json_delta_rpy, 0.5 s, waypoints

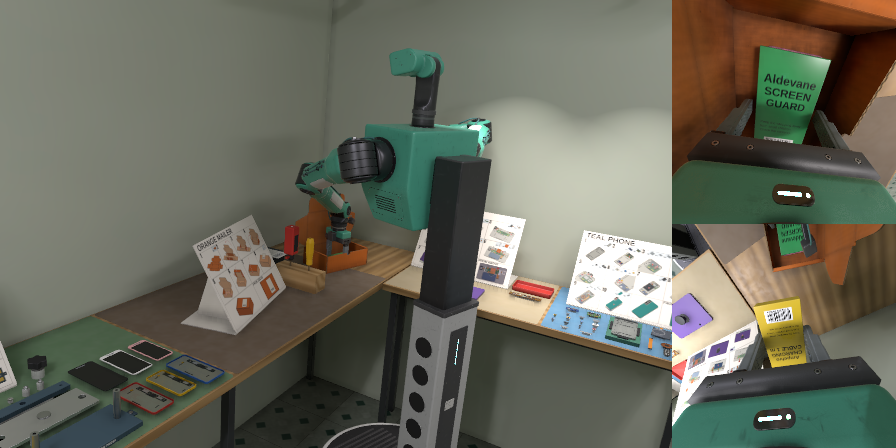R 532 -368 321, 0 1 -100, 100 1 0, 54. L 584 -169 36, 0 0 -100, -100 -1 0, 90. Base. Camera -1084 1370 801, 71 -65 -26, -66 -75 7

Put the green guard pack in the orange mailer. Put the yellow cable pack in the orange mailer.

{"right": {"position": {"x": 4.5, "y": 19.9, "z": -21.1}, "grip": 0.43}, "left": {"position": {"x": -0.4, "y": -0.5, "z": 44.5}, "rotation": {"roll": 0.0, "pitch": -0.1, "yaw": 0.0}}}
